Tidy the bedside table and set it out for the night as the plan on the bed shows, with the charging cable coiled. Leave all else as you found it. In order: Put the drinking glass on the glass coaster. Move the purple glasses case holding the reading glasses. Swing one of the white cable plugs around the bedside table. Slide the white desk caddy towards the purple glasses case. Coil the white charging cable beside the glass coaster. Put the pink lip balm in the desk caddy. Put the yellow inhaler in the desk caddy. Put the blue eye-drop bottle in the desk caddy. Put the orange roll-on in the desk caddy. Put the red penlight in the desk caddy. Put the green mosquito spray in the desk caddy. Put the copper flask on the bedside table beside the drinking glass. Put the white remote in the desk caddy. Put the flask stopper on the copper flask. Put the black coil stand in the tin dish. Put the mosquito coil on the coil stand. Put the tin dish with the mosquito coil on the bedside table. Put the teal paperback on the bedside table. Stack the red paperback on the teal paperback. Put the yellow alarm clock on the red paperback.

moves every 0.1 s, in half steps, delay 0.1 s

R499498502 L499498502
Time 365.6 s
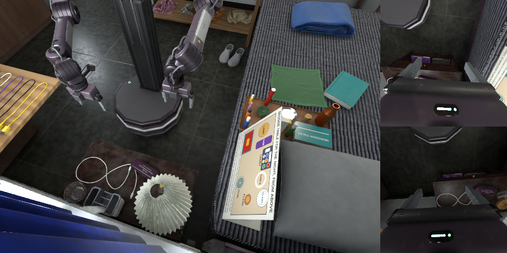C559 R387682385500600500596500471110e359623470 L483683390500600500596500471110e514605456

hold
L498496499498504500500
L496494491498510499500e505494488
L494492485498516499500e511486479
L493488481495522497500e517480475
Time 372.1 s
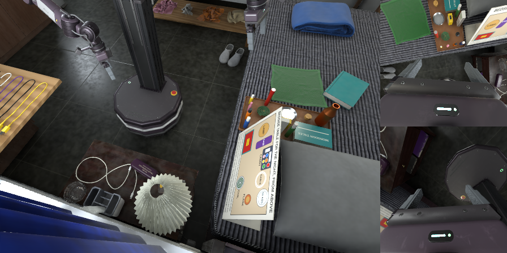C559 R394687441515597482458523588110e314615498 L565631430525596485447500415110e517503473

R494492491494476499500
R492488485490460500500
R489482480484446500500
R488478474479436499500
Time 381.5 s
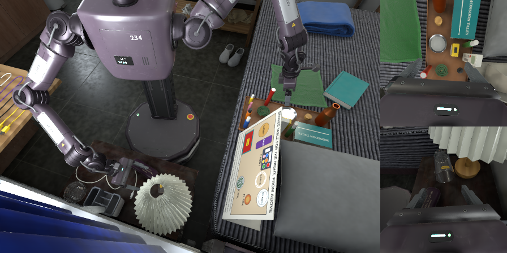C559 R445725314577563489484502401090e345649371 L611684403528596492470500405110e554556433

R520510491496490491500
R509504496
R505502497500498498500
hold
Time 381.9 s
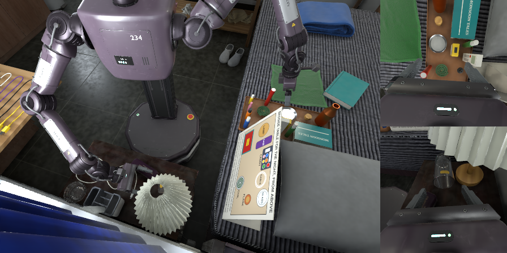C559 R451729311583556495493500400090e352651367 L611684403528596492470500405110e554556433

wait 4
R499498502
hold
R498498500
hold
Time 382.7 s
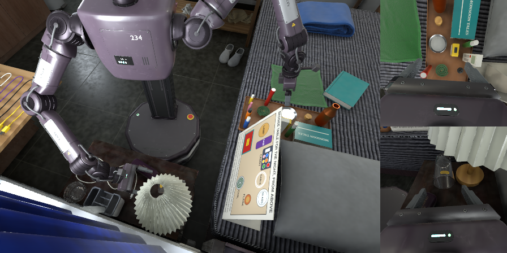C559 R451729311583556495494500400090e352651366 L611684403528596492470500405110e554556433

hold
R506504501
R518510498500502500500
R531516499
R538522497500502500500
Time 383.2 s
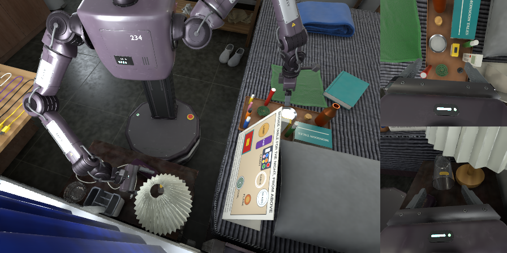C559 R453730310583556495493500400090e354652366 L611684403528596492470500405110e554556433

R541526498
R537524499
R529518501
R521512501
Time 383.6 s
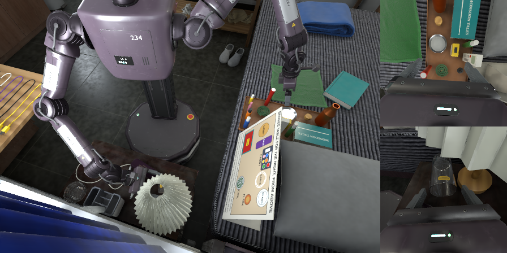C559 R462735310583556494493500400090e363655363 L611684403528596492470500405110e554556433

R511506502
hold
hold
R498498500500500500497
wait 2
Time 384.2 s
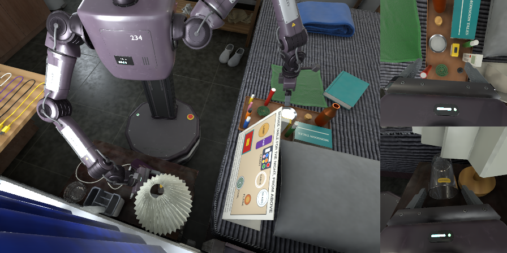C559 R465737309583556494492500400090e366656363 L611684403528596492470500405110e554556433

hold
hold
R500500502500500500497
hold
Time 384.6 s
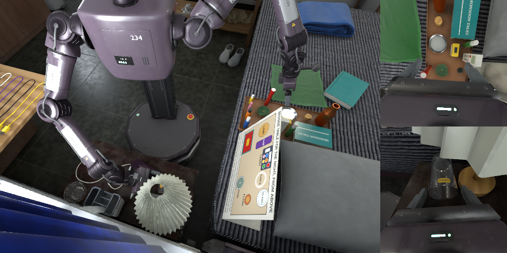C559 R465737309583556494492500400084e366656363 L611684403528596492470500405110e554556433

R499498502500500500497
hold
R498498500500500500497
hold
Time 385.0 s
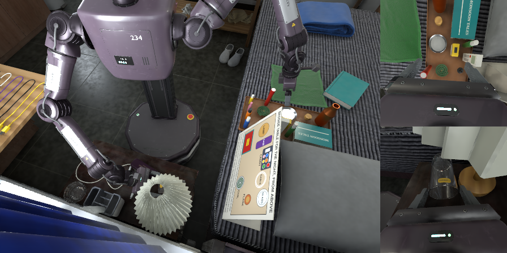C559 R465737310583556494492501400078e366656363 L611684403528596492470500405110e554556433

R500498500498500500497
hold
R499500502500500498497
R499500502
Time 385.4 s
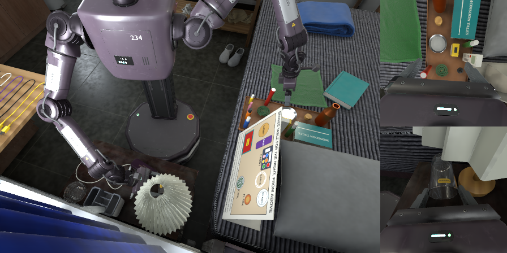C559 R465737309582556494492500400075e366656363 L611684403528596492470500405110e554556433

R499500502500500500497
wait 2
R496498501
R488492501
R476486502
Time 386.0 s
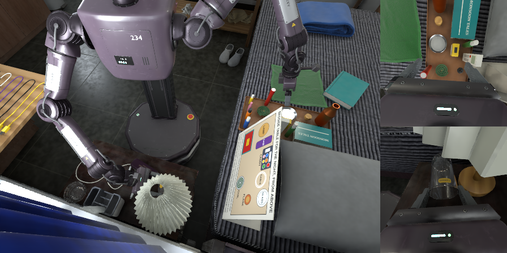C559 R464737310583556494492500400072e365656363 L611684403528596492470500405110e554556433

R463476501
R457472500
R455470501
R455470501
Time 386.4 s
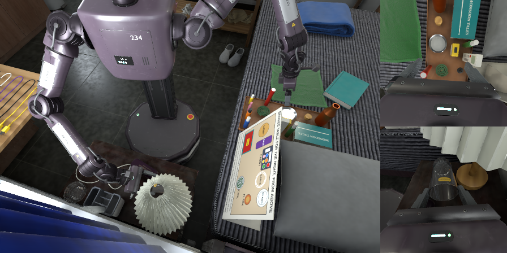C559 R456733310582556494492500400073e358654364 L611684403528596492470500405110e554556433

R455470501
R455470501
R455472503
R455472503
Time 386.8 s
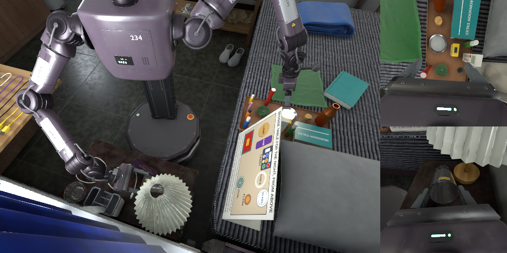C559 R446726310582556494492500400073e350650367 L611684403528596492470500405110e554556433

R457468502
R463462501
R478456501
R490450502
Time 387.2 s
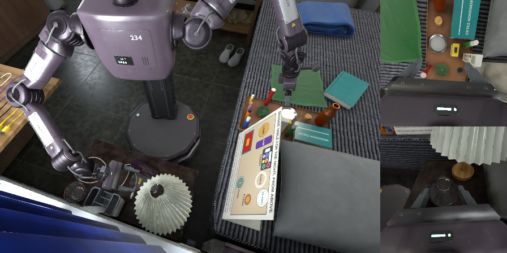C559 R438719310583556494492500400072e342645370 L611684403528596492470500405110e554556433

R496448501
R498448500
R500454500
R500464500
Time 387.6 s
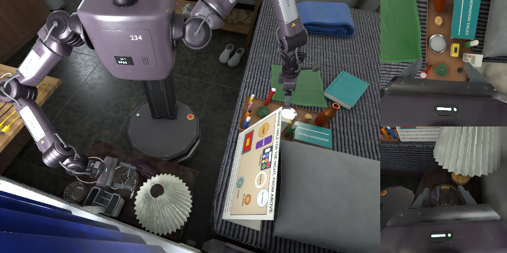C559 R437708310582556494492500400072e338640371 L611684403528596492470500405110e554556433

R500480502
R499492502
hold
R498498500
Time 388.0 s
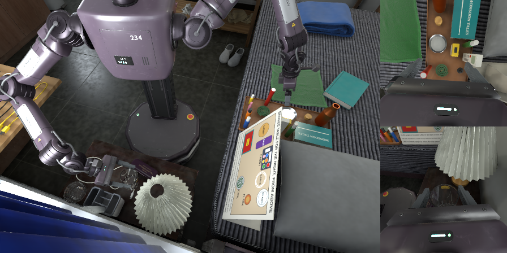C559 R437705311583556494492500400072e337639372 L611684403528596492470500405110e554556433

hold
hold
R494494499500506500500
R487492499500516498500
R480486501499526496500
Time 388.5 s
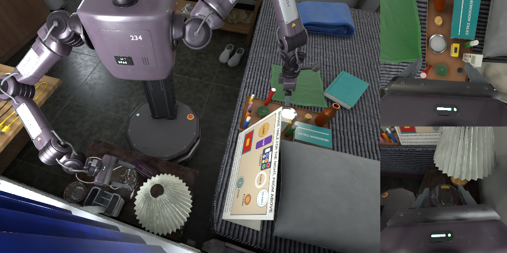C559 R437704310582556491489500401072e336639372 L611684403528596492470500405110e554556433

R471482499499536494500
R463482499498546492500
R455484501498552492500
R447486503496554493500
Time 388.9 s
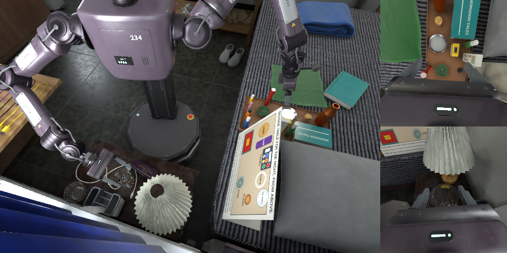C559 R430701310578552465459500409072e329638384 L611684403528596492470500405110e554556433

R441488504496554493500
R435492506496554493500
R432494508495554495500
R425496512493554496500
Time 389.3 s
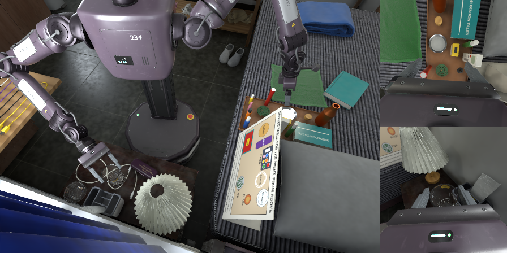C559 R418699310562548438429500429072e323634398 L611684403528596492470500405110e554556433

R419498516493554496500
R408502520493554496500
R399504523493552498500
R385506528493550498500
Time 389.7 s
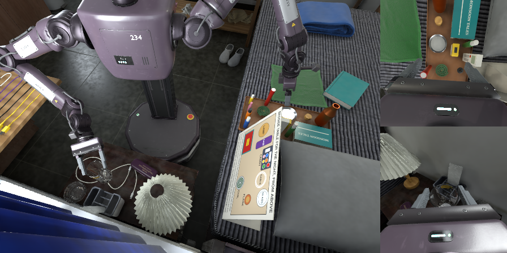C559 R397699315528542414405500469072e321632407 L611684403528596492470500405110e554556433

R376506532493546498500
R384506532494536499500
R402506528496524501500
R431504521498512500500
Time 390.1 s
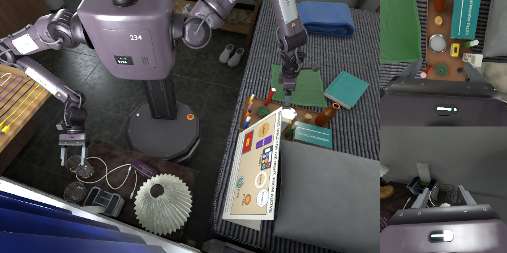C559 R372701322501539408400500499072e319628412 L611684403528596492470500405110e554556433

R460502512498506500500
R479500507
R491500504
hold
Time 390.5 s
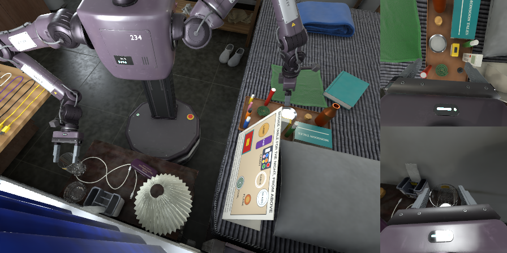C559 R364701324497538408400500503072e318624413 L611684403528596492470500405110e554556433

R500498500
hold
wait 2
R499498486
R496500468500500500500
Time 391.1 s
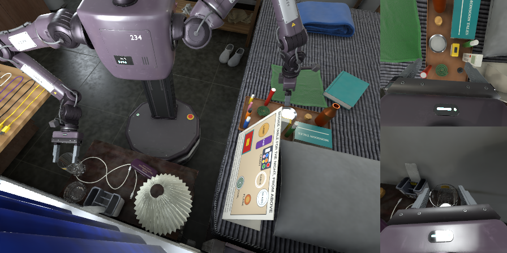C559 R364701324497538408400500503072e318623413 L611684403528596492470500405110e554556433

R494500442502500500500
R493502419504500501500
R492504407506500501500
R493512411506500499500
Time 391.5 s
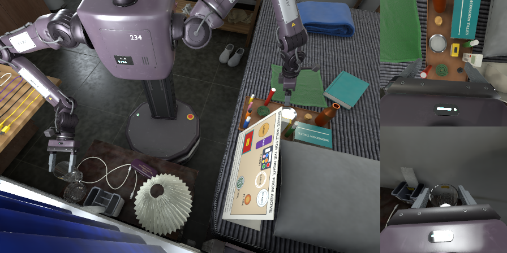C559 R362702311497539408400500503072e319626411 L611684403528596492470500405110e554556433

R494532444
R497552480
R500548498
R500532502500500500520
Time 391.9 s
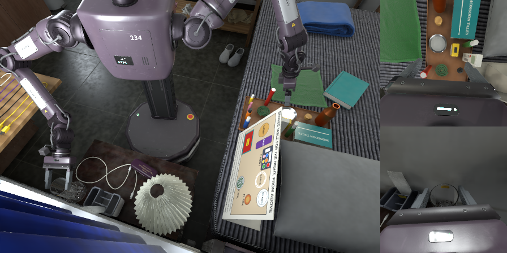C559 R361708298497542409400500503072e322635406 L611684403528596492470500405110e554556433

R501516504
hold
hold
hold
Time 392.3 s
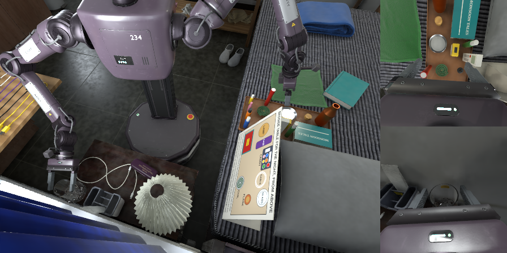C559 R361714298497542409400500503082e323638406 L611684403528596492470500405110e554556433

hold
hold
hold
R498486500
R498474500
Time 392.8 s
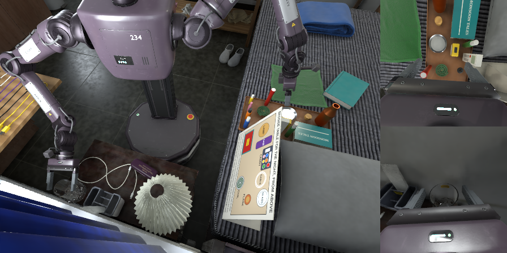C559 R361714298497542409400500503092e323638406 L611684403528596492470500405110e554556433

R498470500
R498472500
R500482500
hold
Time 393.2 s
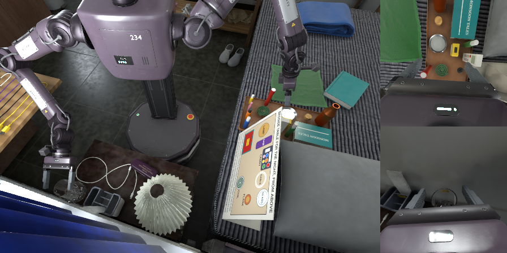C559 R361708298497542409400500503092e322634407 L611684403528596492470500405110e554556433

hold
hold
Re498492490
Re495484481
Re495482479
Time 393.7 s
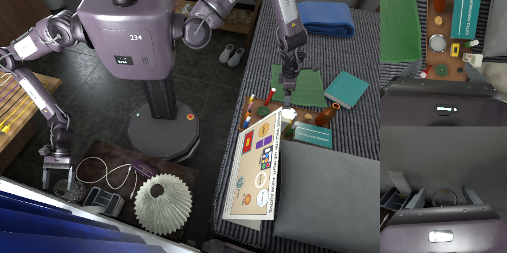C559 R361708298497542409400500503092e321633406 L611684403528596492470500405110e554556433

Re497484478
Re497482478
Re497482480
Re499484478
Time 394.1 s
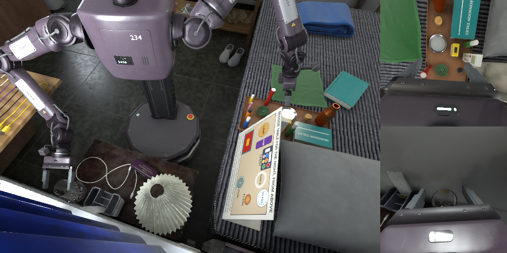C559 R361708298497542409400500503092e320629401 L611684403528596492470500405110e554556433

Re499484480
Re499484480
Re501486477
Re501484477
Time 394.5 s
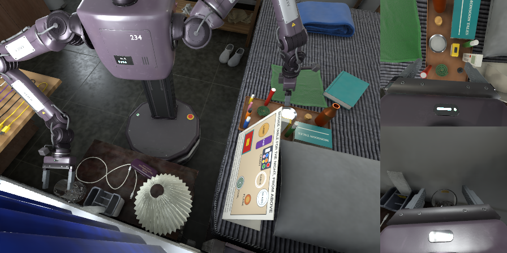C559 R361708298497542409400500503092e320626396 L611684403528596492470500405110e554556433

Re501484479
Re503484477
Re504484474
Re504482474
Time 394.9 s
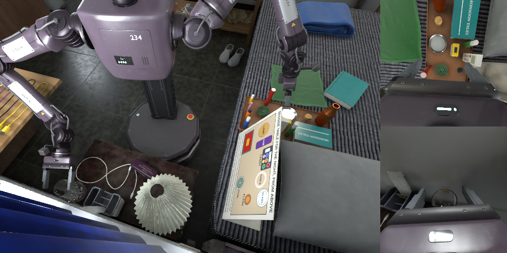C559 R361708298497542409400500503092e321623391 L611684403528596492470500405110e554556433

Re505480472
Re508480467
Re512476458
R498498499500500502500e510478467
